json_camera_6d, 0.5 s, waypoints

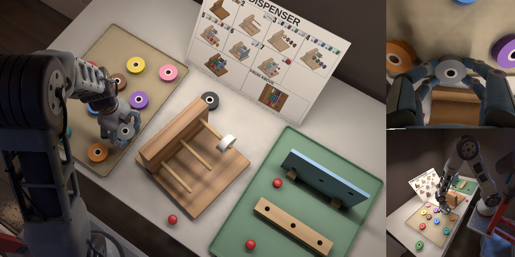R -201 8 1175, 15 45 88, 56 -77 30, 42, tips 19 -29 146, 18 30 146, -18 28 146, -18 -28 146. Base. Camera 1124, -1 -37 -93
{"arm": {"position": [-0.201, 0.008, 1.175], "rotation": [-0.816, -0.448, 0.364, 0.558, -0.773, 0.300], "gripper": 0.042, "thumb": [0.019, -0.029, 0.146], "index": [0.018, 0.030, 0.146], "middle": [-0.018, 0.028, 0.146], "ring": [-0.018, -0.028, 0.146]}, "base": [0.000, 0.000, 0.000]}

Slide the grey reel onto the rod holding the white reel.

{"arm": {"position": [-0.186, -0.023, 1.083], "rotation": [-0.825, -0.537, 0.174, 0.565, -0.782, 0.263], "gripper": 0.027, "thumb": [0.018, -0.015, 0.143], "index": [0.018, 0.009, 0.140], "middle": [-0.018, 0.009, 0.141], "ring": [-0.018, -0.009, 0.141]}, "base": [0.000, 0.000, 0.000]}
